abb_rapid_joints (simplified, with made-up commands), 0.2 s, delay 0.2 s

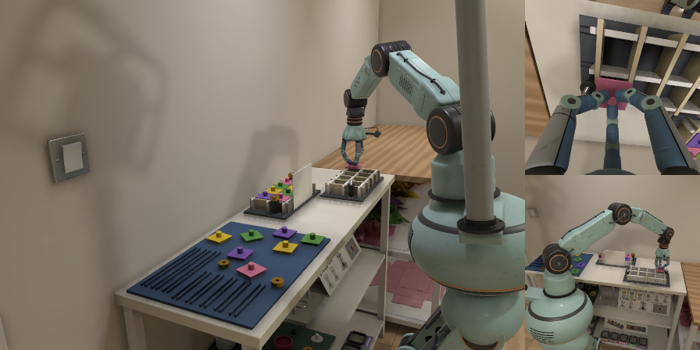R joints 51 54 63 7 58 -122, 394 -505 91, 1 0 -100, 37 93 0, 10, tips 0 -13 146, 11 6 146, -12 7 146. Torso joints 286. Base. Camera -110 1157 537, 47 -84 -28, -88 -48 -4
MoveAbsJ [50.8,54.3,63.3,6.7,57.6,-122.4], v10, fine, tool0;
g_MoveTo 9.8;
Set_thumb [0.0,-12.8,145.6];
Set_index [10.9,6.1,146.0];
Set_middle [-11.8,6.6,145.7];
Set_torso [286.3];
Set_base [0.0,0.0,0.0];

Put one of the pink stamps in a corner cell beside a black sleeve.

MoveAbsJ [50.7,54.9,63.3,6.8,56.9,-123.7], v30, fine, tool0;
g_MoveTo 0.0;
Set_thumb [0.0,0.8,138.0];
Set_index [-5.9,-5.9,134.2];
Set_middle [6.0,-2.5,134.8];
Set_base [0.0,0.1,0.0];
